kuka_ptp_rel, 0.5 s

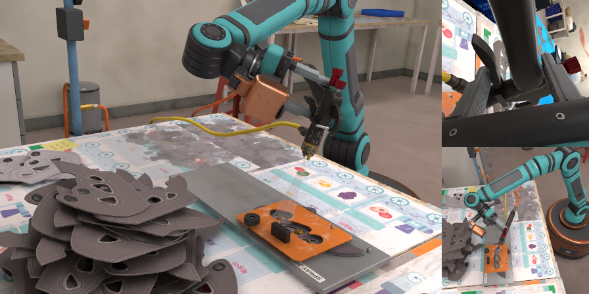R joints 2 23 81 63 109 -16, 795 158 248, -39 86 -33, -2 35 94, 60. Base. Camera 1594 471 464, -78 -51 -36, -56 83 4

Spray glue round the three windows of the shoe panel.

PTP_REL {A1 -0.17, A2 -1.09, A3 1.64, A4 -0.10, A5 -0.39, A6 -0.44}
GRIP(49.9)
